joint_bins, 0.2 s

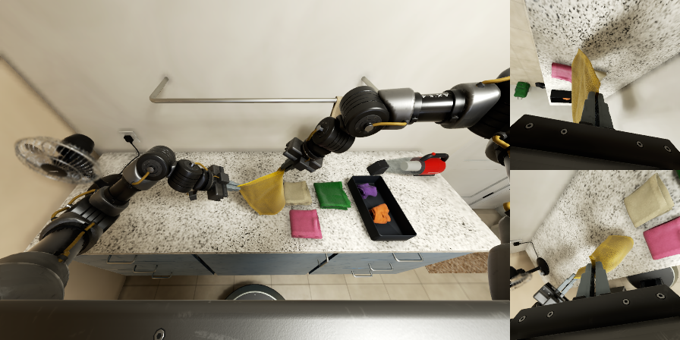R joints 102 34 -106 119 -51 -9 12, 516 -107 592, 26 41 -87, -25 -84 -48, 5. L joints 44 32 -47 118 -72 -29 63, 490 71 507, 31 -61 -73, 95 22 22, 3. Torso joints 935. Base. Head 0 50. Camera 127 -1 1040, 64 0 -77, 0 -100 0

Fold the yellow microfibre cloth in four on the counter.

125 128 128 135 125 119 161 7 142 131 114 136 122 126 147 6 128 128 128 128 128 128
